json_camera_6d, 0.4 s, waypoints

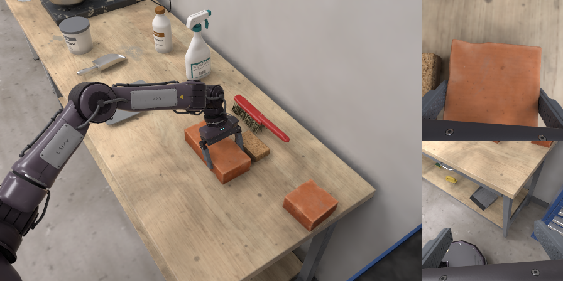R -202 392 591, 22 -7 97, 96 21 -20, 110. L 46 51 1225, 23 87 44, -83 41 -37, 108. Camera 975, -1 -68 -74
{"right": {"position": [-0.202, 0.392, 0.591], "rotation": [0.192, -0.974, -0.117, 0.956, 0.213, -0.204], "gripper": 0.110}, "left": {"position": [0.046, 0.051, 1.225], "rotation": [0.501, 0.283, -0.818, -0.834, 0.409, -0.370], "gripper": 0.108}}

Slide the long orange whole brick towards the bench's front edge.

{"right": {"position": [-0.202, 0.392, 0.591], "rotation": [0.191, -0.974, -0.118, 0.956, 0.212, -0.205], "gripper": 0.110}, "left": {"position": [-0.031, 0.077, 1.201], "rotation": [0.502, 0.282, -0.818, -0.834, 0.409, -0.370], "gripper": 0.090}}
